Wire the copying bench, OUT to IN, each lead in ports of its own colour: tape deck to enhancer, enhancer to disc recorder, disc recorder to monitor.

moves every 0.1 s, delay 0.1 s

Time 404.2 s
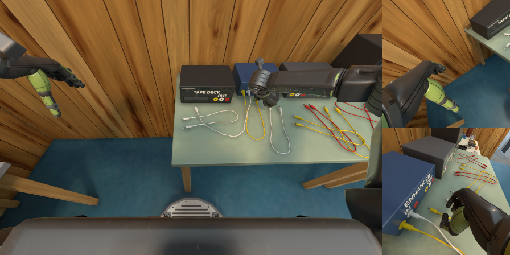C554 R584612374501591541600500496007t517531606i518563607m507544574r490541566l479539560e598537299 L411558324500600500499500400096t515512623i521394624m504394625r487393622l472396602e362542250 E500554

hold
R500499499
hold
hold
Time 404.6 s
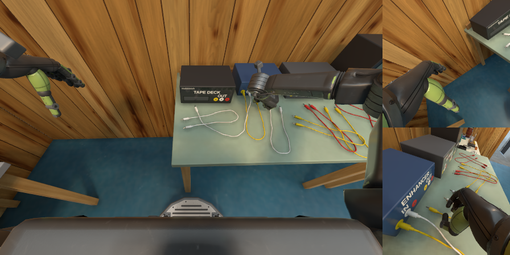C554 R584613373501591541600500496007t517531606i518563607m507544574r490541566l479539560e598537299 L411557324500600501499501400096t515512623i521394624m504394625r487393622l472396602e362542250 E500554

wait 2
R501507504500502500500
R502515509500504500500
R503519511500504500500
R502519510500504500500
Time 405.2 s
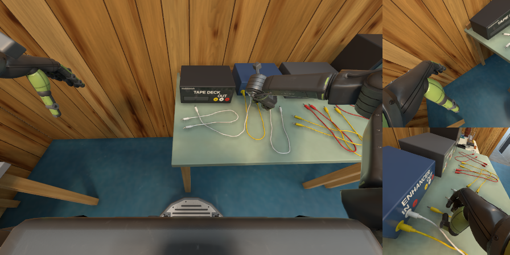C554 R585617376503591540600500492007t517531606i518563607m507544574r490541566l479539560e594541302 L411557324500600501499501400096t515512623i521394624m504394625r487393622l472396602e362542250 E500554

R502515505
R501511501
R501505499
hold
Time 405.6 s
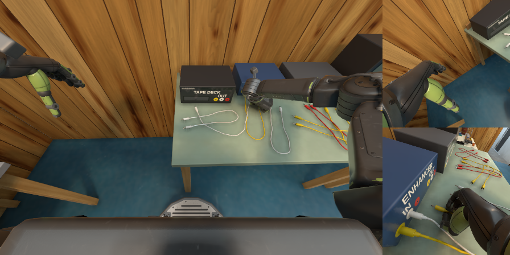C554 R586624379504591540599500489007t517531606i518563607m507544574r490541566l479539560e592545304 L411558324500600500499500400096t515512623i521394624m504394625r487393622l472396602e362542250 E500554

Rt500500501
hold
Ri499499501
hold
Rt500499501
hold
Rt500505500i501495500
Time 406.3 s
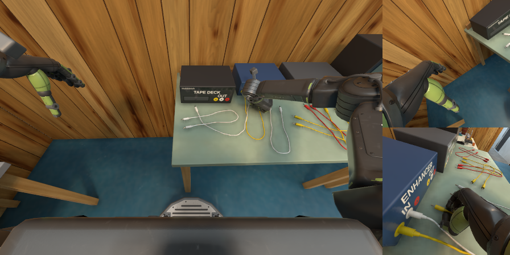C554 R586623379504591540599500489007t518531607i518562608m507544574r490541566l479539560e592544304 L411558324500600500499500400096t515512623i521394624m504394625r487393622l472396602e362542250 E500554

hold
Ri501495500
Ri500495500
Ri500495500
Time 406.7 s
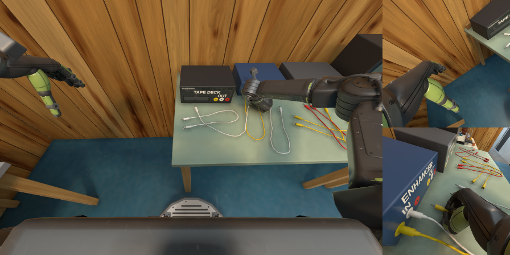C554 R586624379504591540599500489000t518536606i519557608m507544574r490541566l479539560e592545304 L411558324500600500499500400096t515512623i521394624m504394625r487393622l472396602e362542250 E500554

Rt499501500i500495500
Rt499499499i500499499
Rt500503498i501496498m500500499r500500499l500500498
Rt500505497i501495497m500500497r500500497
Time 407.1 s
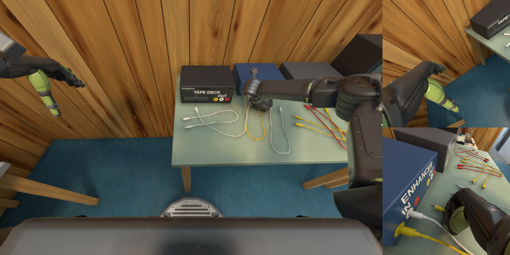C554 R586624379504591540599500489000t518536606i519554607m507544574r490541565l479539559e592545304 L411558324500600500499500400096t515512623i521394624m504394625r487393622l472396602e362542250 E500554

R500496499l501500497
R500491499m500500497r500500497
R500482499t500503499i500497499m500500497r500500497l501500498
R498475497t500502500i500498500m500500497l500500498
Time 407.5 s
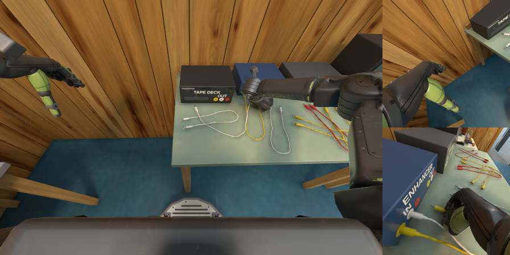C554 R585620378504592540599500490000t518536606i519553607m507544570r490541562l479540556e593542303 L411558324500600500499500400096t515512623i521394624m504394625r487393622l472396602e362542250 E500554

R489473490501500502500m500500497r500501498l500500498
R479477481502499503500l500501499
R469486474502498504500
R463495470502498506500t501503498i501497498
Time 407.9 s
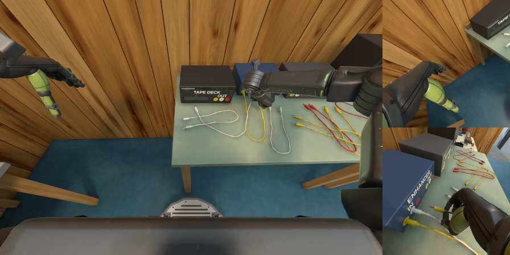C554 R576611371500591542600504491000t517536606i519553608m507544567r490541560l479540554e596537301 L411557324500600500499500400096t515512623i521394624m504394625r487393622l472396602e362542250 E500554

R459499470502498506500t501504498i501496498e499495500
R457500473502498506500m500500499r500500499l500500499e492496505
R454500481502498506500r500501498
R452500488502498507500t500503499
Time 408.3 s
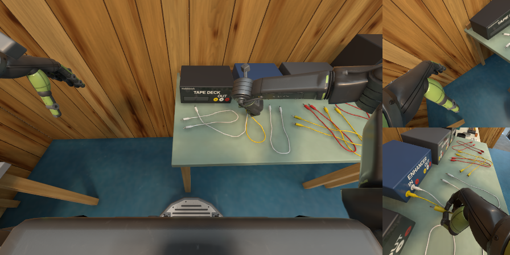C554 R556611361490588546599514494000t518536606i519553608m507544566r490542559l479541554e593536303 L411558324500600500499500400096t515512623i521394624m504394625r487393622l472396602e362542250 E500554

R451500498502498507500i500497499r499500500
R452500506502498506500m500500501l500500501
R456505512502499506500r500499502
R463510515502499505500
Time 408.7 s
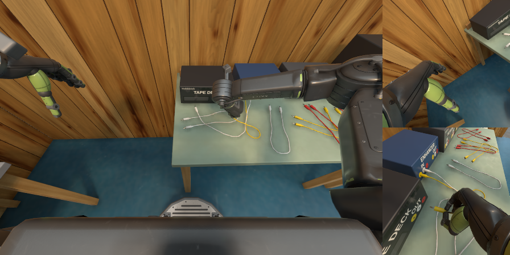C554 R535612363481586548597523497000t517536607i519553609m507544567r490541559l478540554e581539310 L411558324500600500499500400096t515512623i521394624m504394625r487393622l472396602e362542250 E500554

R478514515501499503500
R491516513t501504498i501496498
R499510507t501505498i501496497r500501499l501500499
Rt501504498i501497498
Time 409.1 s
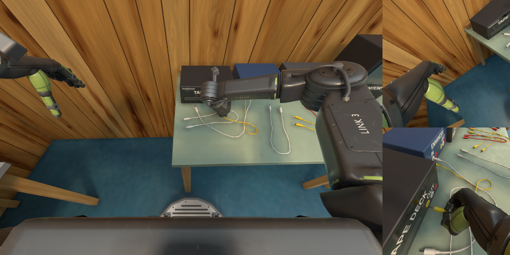C554 R529618369479585549597525498000t518536607i519553608m507544567r490541560l478540554e574544312 L411558324500600500499500400096t515512623i521394624m504394625r487393622l472396602e362542250 E500554

Rl501500500
Rr500500501
R501499499
hold
hold
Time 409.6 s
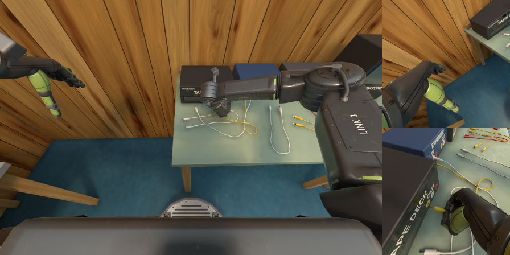C554 R529618369479585549597525498000t518536607i519553608m507544567r490542560l479540554e574544312 L411558324500600500499500400096t515512623i521394624m504394625r487393622l472396602e362542250 E500554

R503500501498504501500
R504500503497507500500
R503499504498505500500
R501499504
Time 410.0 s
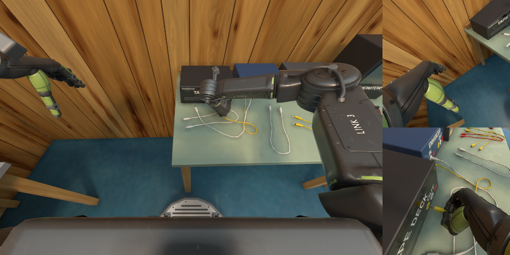C554 R530619370482586547596525491000t518536607i519553608m507544567r490542560l479540554e573544313 L411558324500600500499500400096t515512623i521394624m504394625r487393622l472396602e362542250 E500554

R501499504
R501499503
hold
hold
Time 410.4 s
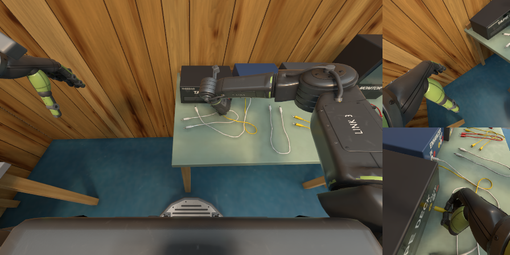C554 R530619372482586547596526491000t517536607i519553608m507544567r490542560l479540554e572545313 L411558324500600500499500400096t515512623i521394624m504394625r487393622l472396602e362542250 E500554

hold
hold
R501499500
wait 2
R501497501504501500500t501506497i501495497r500500499
R501496502507501500500t501508497i501493496m500500498r499500498l500501498
R501497504506501500500t501509496i501492495m500500497r499501497
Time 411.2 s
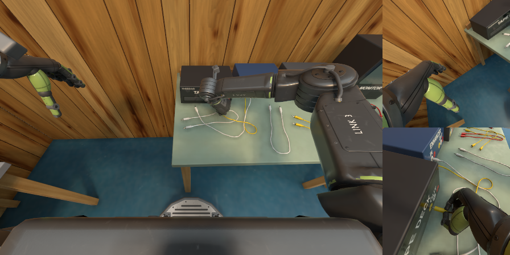C554 R530618372482584551596526491000t517536606i520553608m507544567r490542560l479540554e572545313 L411558324500600500499500400096t515512623i521394624m504394625r487393622l472396602e362542250 E500554

R500498507t501509495i501491495
R500498507t501510495m500501498r500501498l500500498
R500497507r500501498
R500497508m500501499l500500499
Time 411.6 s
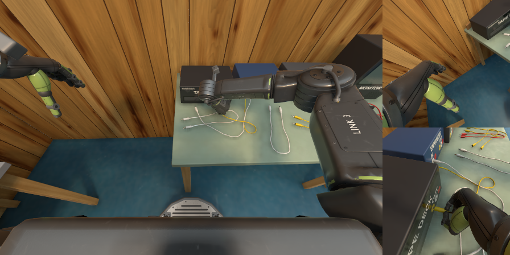C554 R530618374483583553596526491000t517537607i519553608m507545564r490543557l478541551e571545314 L411558324500600501499501400096t515512623i521394624m504394625r487393622l472396602e362542251 E500554

R500498509
hold
hold
hold
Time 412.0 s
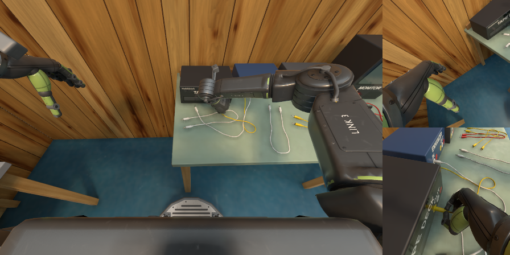C554 R529618376483583554596526491000t517537607i519553608m507545563r490543556l478541551e571545314 L411558324500600501499501400096t515512623i521394624m504394625r487393622l472396602e362542251 E500554

R501499502
R501499499
R501499497
R500499496
Rt502508495i502491495
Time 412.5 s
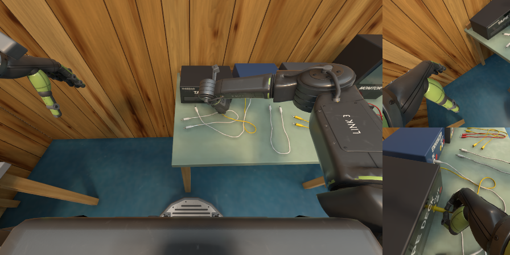C554 R530618374482582554596526492000t517537607i519553608m507545563r490543556l478541551e571545313 L411558324500600500499500400096t515512623i521394624m504394625r487393622l472396602e362542250 E500554

Rt501507496i501492496
Rt501508496i501491495
Rt501509495i502491494
Rt501510495i502490494
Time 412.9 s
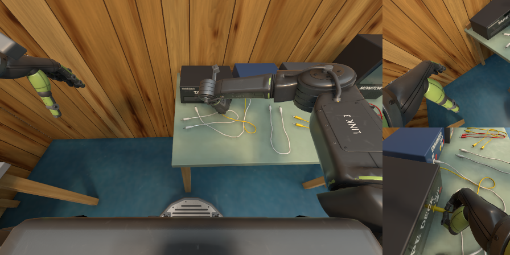C554 R530618374483582554596526491000t517537607i519553609m507545563r490543556l478541551e571545313 L411558324500600500499500400096t515512623i521394624m504394625r487393622l472396602e362542250 E500554

hold
hold
R501499497t500506496i500494495m500499502r500499502l500500501
Rt500499498i499503497m499500506r500499503l501498505
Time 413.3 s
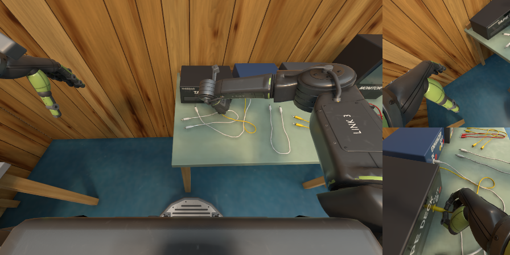C554 R530618374482582554596526491000t518537607i520553609m507545563r490543556l478541551e572545313 L411558324500600500499500400096t515512623i521394624m504394625r487393622l472396602e362542250 E500554

R500496495t499495500i498509498m499497509r500498508
R500492494t500494501i499510500m500499504r500498507l501498506
R499483496500499500500t500495500m500500502
R495477496499498499500m500500502r500499503l500500503
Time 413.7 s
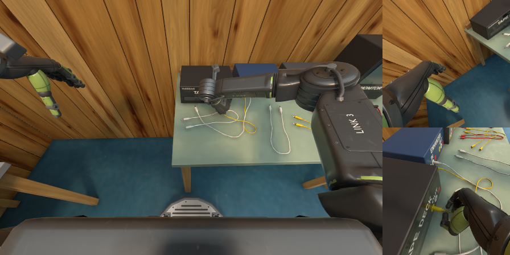C554 R529614373482582554596526492006t518532607i518562608m506543570r490540564l479539558e572543313 L411558324500600501499501400096t515512623i521394624m504394625r487393622l472396602e362542250 E500554

R484479492497493495500m500500504r500500502
R472485488496489492500e476485504
R466492484496487490500i500499500e469490505
R465497484496486489500
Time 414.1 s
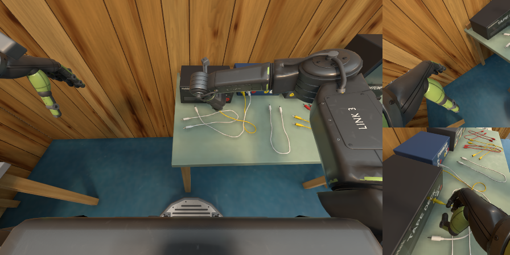C554 R518607368484587547599515505007t518531606i518563608m506543574r490540566l478539559e564537314 L411558324500600500499500400096t515512623i521394624m504394625r487393622l472396602e362542250 E500554

R466500484496486489500
R469503485497487490500
R477510489498491493500
R487515493499495496500
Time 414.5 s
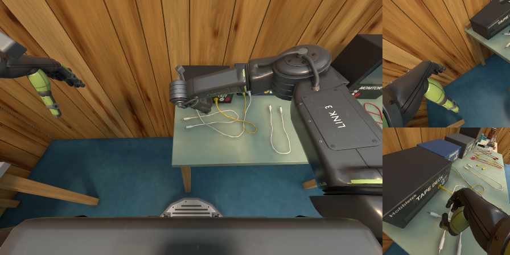C554 R505610362489591540597501523007t518531606i518563608m506543574r490540566l478539559e551537316 L411558324500600500499500400096t515512623i521394624m504394625r487393622l472396602e363542250 E500554

R495511497500497499500
hold
hold
hold
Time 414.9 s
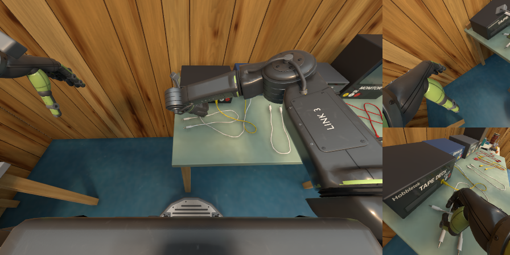C554 R503613362489591539597500526007t518531606i518563608m506543574r490540566l478539559e549539316 L411558324500600500499500400096t515512623i521394624m504394625r487393622l472396602e363542250 E500554

hold
R503507504
R506515509
R507519510
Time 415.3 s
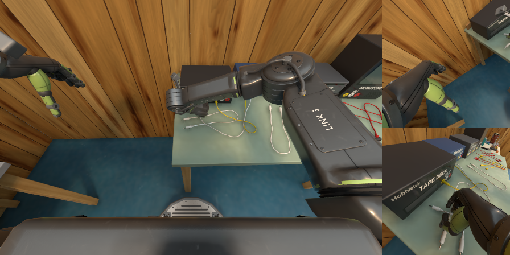C554 R504616364489591539597500526007t518531606i518563608m506543574r490540566l478539559e549541316 L411558324500600501499501400096t515512623i521394624m504394625r487393622l472396602e363542251 E500554

R507518508
R504515504
R502511501
hold
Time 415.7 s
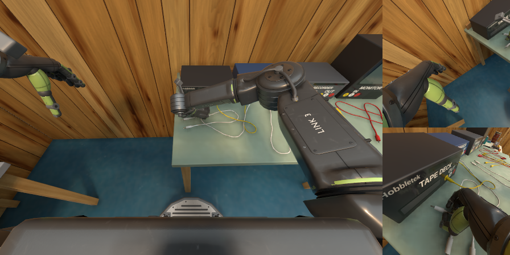C554 R506623366489591539597500526007t518531606i518562608m506543574r490540566l478539559e549546316 L411558324500600500499500400096t515512623i521394624m504394625r487393622l472396602e363542250 E500554

R501501499
R500501499500500500500
hold
hold
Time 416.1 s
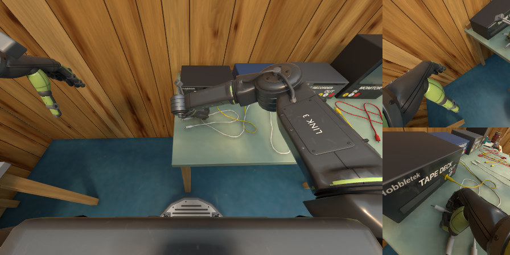C554 R506624367490591539597500525006t518531606i518562607m506543574r490540566l478539559e548546316 L411558324500600500499500400096t515512623i521394624m504394625r487393622l472396602e363542251 E500554

Rt499504501i500496501
hold
Ri500495500
Rt500503500i501495500
Ri501495500
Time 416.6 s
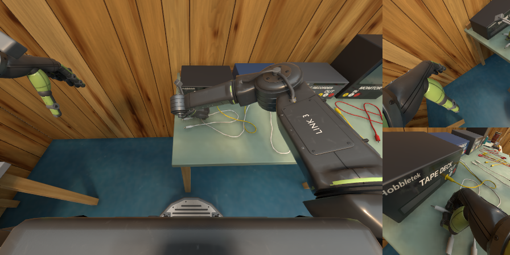C554 R506623367489591539597500526000t518535606i518557608m506543574r490540566l478539559e548546316 L411558324500600500499500400096t515512623i521394624m504394625r487393622l472396602e363542251 E500554

R502501499t500497500i501495500
Rt500498500i499500500
Rt500501499i500499499m500500499r500500499
Rt500505498i500498498m500500497r500500497l501500497
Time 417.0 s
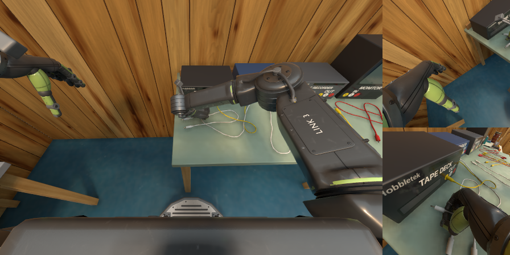C554 R506624367489591539597500526000t518534606i519554607m507543574r490540566l478539559e549546316 L411558324500600500499500400096t515512623i521394624m504394625r487393622l472396602e363542251 E500554

hold
R501498498t500505498i501496498m500500497r500500497
R501493499m500500497r500500497l501501498
R501487496t500503499i501496499m500500497l501501498
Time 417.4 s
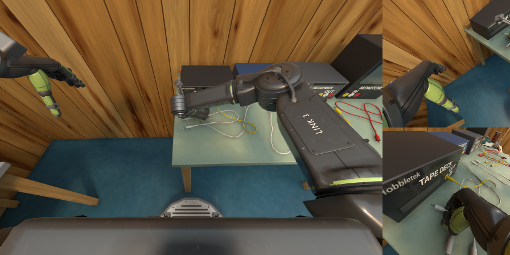C554 R506623366489591539597500526000t518536605i519554607m507543570r490540562l479539556e549546316 L411558324500600500499500400096t515512623i521394624m504394625r487393622l472396602e363542250 E500554

R501483490t500501500i500498500m500500497r500500497l500500498
R504478486500501501500m500500497r500501498l500500498
R510475485500503502500m500501499
R521479489501505505500t500502499l500501500
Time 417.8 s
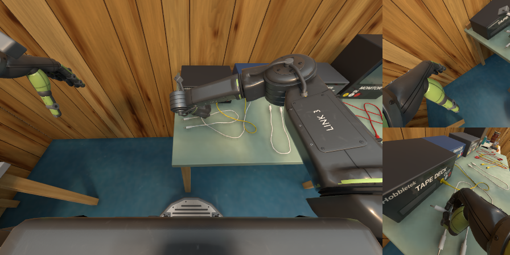C554 R508614361489591540597502524000t518536606i519554608m507544567r490541560l479540554e554539316 L411558324500600500499500400096t515512623i521394624m504394625r487393622l472396602e363542250 E500554

R534488497501509509500m500500501
R543495504501512511500
R545498507502512511500
R543502509502511510500
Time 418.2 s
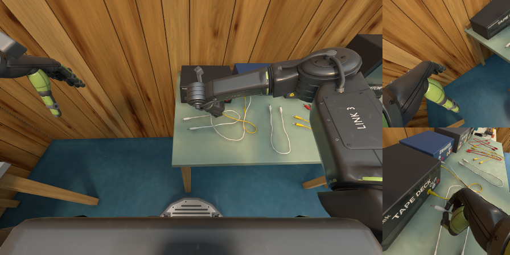C554 R524611362482588544598516508000t518536606i519554608m507544567r490541560l478541554e572537313 L411558324500600500499500400096t515512623i521394624m504394625r487393622l472396602e362542250 E500554

R538508511502510509500
R529513512502508507500
R515516512502505503500
R505513509
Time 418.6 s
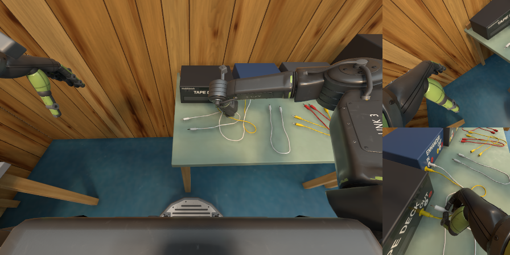C554 R536616368479584549597526497000t518536606i519554608m507544567r490541560l478541554e581541310 L411558324500600500499500400096t515512623i521394624m504394625r487393622l472396602e362542250 E500554

R501506504500500500500
hold
hold
hold
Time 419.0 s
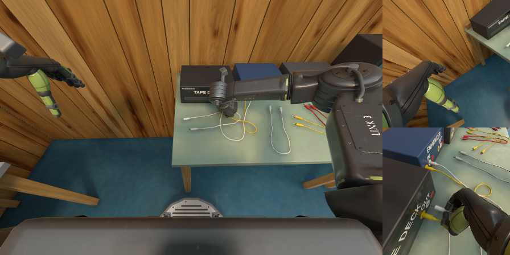C554 R536618369479585549597526497000t518536606i519554608m507544567r490541560l478541554e580542310 L411558324500600500499500400096t515512623i521394624m504394625r487393622l472396602e362542250 E500554

hold
hold
R502500502499499500500
R503501504497498500500
R503501505
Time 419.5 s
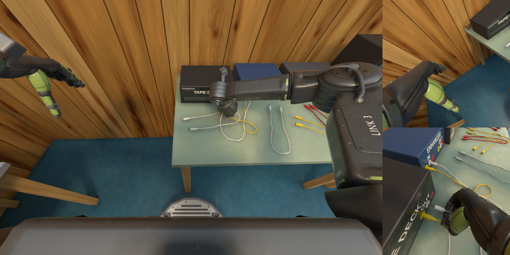C554 R537618369479585548597526498000t518536606i519554608m507544567r490541560l478541554e580543310 L411558324500600500499500400096t515512623i521394624m504394625r487393622l472396602e362542250 E500554

R502500504
R501499503
R500499503
R500499502
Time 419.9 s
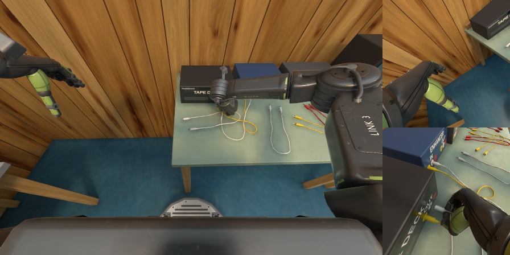C554 R537619372478586546597526498000t518536606i519554608m507544567r490541560l478541554e580543310 L411558324500600500499500400096t515512623i521394624m504394625r487393622l472396602e362542250 E500554

hold
hold
hold
hold
R501497501502500500500t501505498i501496498
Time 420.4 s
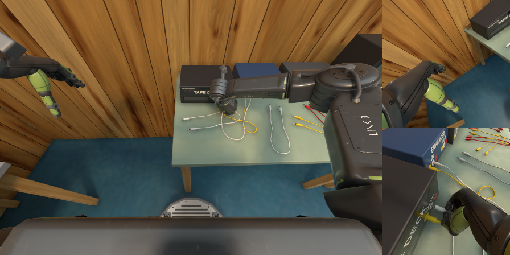C554 R537619372478586546597526498000t517536606i519554608m507544567r490541560l478541554e579543310 L411558324500600500499500400096t515512623i521394624m504394625r487393622l472396602e362542250 E500554

R501496502503501500500t501506497i501494497m500501498r500501498l500500499
R501497504t501507497m500500497l500501498
R500497506t501508496i501492496m500500497r500501498
R500498507t501508496m500501497r500501498l500501498
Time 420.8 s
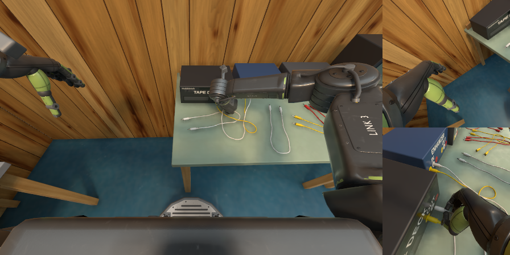C554 R537618373479585549597526498000t517537606i519554608m507544565r490542558l478541552e579543311 L411558324500600501499501400096t515512623i521394624m504394625r487393622l472396602e362542251 E500554

R499498507t501508496i502491495
R499497508
R499497508
hold
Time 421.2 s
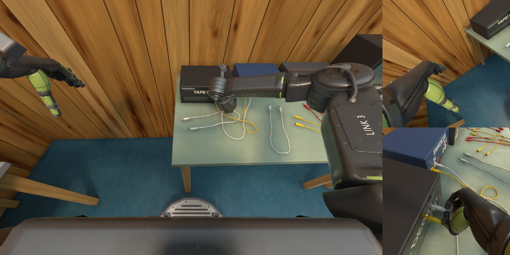C554 R537618375479585548597525498000t517538604i521554609m507545563r490543556l478542551e578543311 L411558324500600501499501400096t515512623i521394624m504394625r487393622l472396602e362542251 E500554

hold
hold
R501498501
R501499498
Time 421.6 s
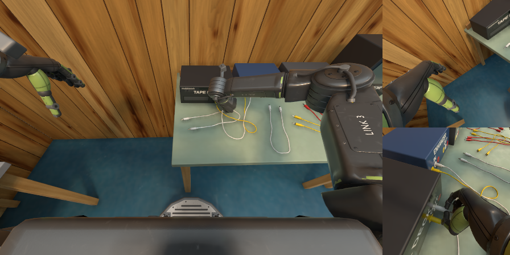C554 R537618375479585549597526498000t517538605i521554609m507545563r490543556l478542551e578544311 L411558324500600501499501400096t515512623i521394624m504394625r487393622l472396602e362542251 E500554

R501499497500500500500
R501499496
hold
hold
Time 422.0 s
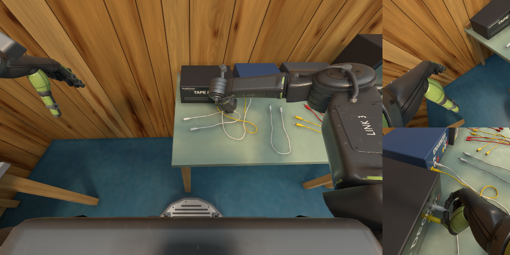C554 R537618374479585549597526497000t518538605i521554609m507545563r490543556l478542551e578543310 L411558324500600500499500400096t515512623i521394624m504394625r487393622l472396602e362542250 E500554

hold
Rt500506498i499491494m500500501
R500498496t500501499i499497496m500499505r500499502l500499501
R500496495t499495502i499506499m500499506r500498506l501499504
R501493494t499494502i499509499m500499506r500498508l501498505
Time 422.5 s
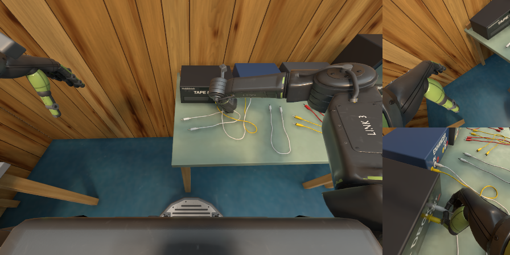C554 R537618374479585549597526497000t519537606i519554608m507544566r490542557l478541552e579543310 L411558324500600500499500400096t515512623i521394624m504394625r487393622l472396602e362542250 E500554

R502484495500501500500t499493502i499509500
R503477496500502500500t500497500i499505500m499500505r500499504
R509477494500507499500i500501500m499500505r500500502l500500502
R515482491499513499500l500500502e502488498
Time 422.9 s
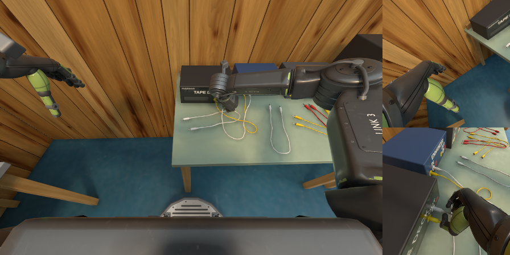C554 R538611372480585549597525495008t517531607i518563608m506544572r490540565l479540556e580539310 L411558324500600501499501400096t515512623i521394624m504394625r487393622l472396602e362542250 E500554

R519489489499516498500
R520495488499517498500l500500502
R520498487499517498500
R520499487498517498500l500499501
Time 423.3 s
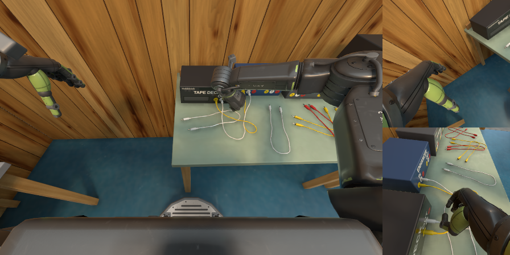C554 R546607367495586551593522471007t518531606i518563608m506544574r490540566l479540559e582537309 L411558324500600500499500400096t515512623i521394624m504394625r487393622l472396602e362542250 E500554

R520499488498517498500
R520498488498517499500
R520498488498517499500
R521498488498517498500
